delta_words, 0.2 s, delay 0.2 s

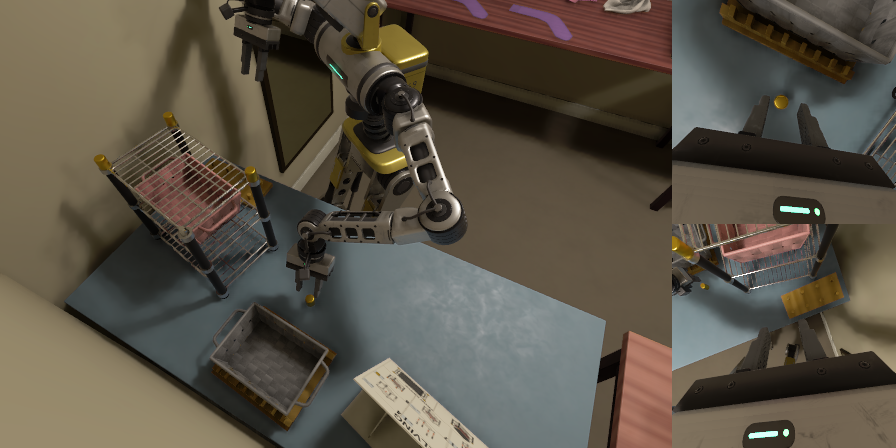R -227 566 864, -26 91 -33, -78 0 62, 40. L -93 903 416, -13 94 -32, -93 0 37, 40. Base. Camera 986, -2 82 57, 100 2 0

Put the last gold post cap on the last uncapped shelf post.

R right 0 L right 1 down 10 tipaway 0
